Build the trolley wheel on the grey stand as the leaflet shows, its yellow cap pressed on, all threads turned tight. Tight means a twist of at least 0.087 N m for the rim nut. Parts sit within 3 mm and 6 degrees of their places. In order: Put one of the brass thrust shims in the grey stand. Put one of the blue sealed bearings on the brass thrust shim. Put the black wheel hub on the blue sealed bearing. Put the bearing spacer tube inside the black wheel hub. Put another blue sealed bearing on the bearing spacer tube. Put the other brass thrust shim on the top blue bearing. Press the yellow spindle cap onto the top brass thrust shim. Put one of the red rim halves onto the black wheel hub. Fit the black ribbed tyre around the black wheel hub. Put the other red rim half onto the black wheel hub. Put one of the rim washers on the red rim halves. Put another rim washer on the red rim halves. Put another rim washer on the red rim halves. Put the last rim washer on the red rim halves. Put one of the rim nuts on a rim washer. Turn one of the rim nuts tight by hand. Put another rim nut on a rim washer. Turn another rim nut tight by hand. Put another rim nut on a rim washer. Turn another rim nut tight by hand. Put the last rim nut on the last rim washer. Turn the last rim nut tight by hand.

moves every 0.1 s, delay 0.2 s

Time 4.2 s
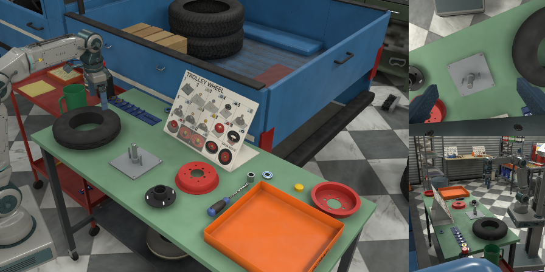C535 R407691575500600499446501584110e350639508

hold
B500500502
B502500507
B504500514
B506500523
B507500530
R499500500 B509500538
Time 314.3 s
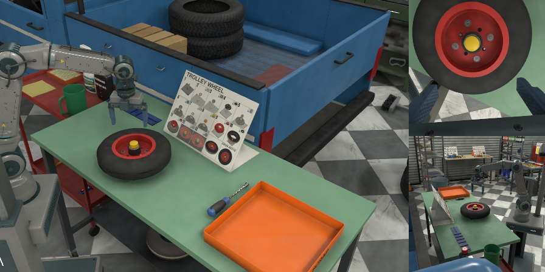C535 R433712570499600500599500489110e349640552

done
